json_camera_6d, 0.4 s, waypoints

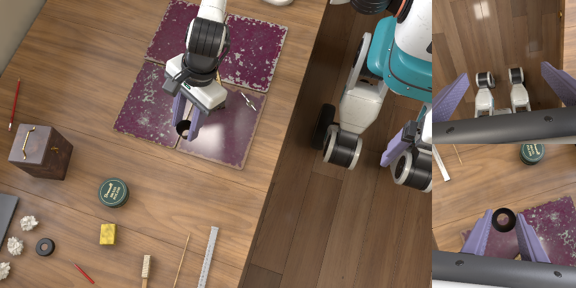R -70 -37 912, -20 58 79, -70 -65 29, 40. L 363 45 694, 6 36 93, -94 -29 17, 128. Camera 1013, -6 -36 -93
{"right": {"position": [-0.070, -0.037, 0.912], "rotation": [-0.684, 0.495, -0.535, -0.700, -0.651, 0.294], "gripper": 0.040}, "left": {"position": [0.363, 0.045, 0.694], "rotation": [-0.332, 0.886, -0.324, -0.942, -0.291, 0.169], "gripper": 0.128}}

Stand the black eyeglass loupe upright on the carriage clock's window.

{"right": {"position": [-0.042, -0.127, 0.948], "rotation": [-0.686, 0.502, -0.527, -0.701, -0.651, 0.292], "gripper": 0.034}, "left": {"position": [0.363, 0.045, 0.693], "rotation": [-0.332, 0.885, -0.325, -0.942, -0.291, 0.169], "gripper": 0.128}}
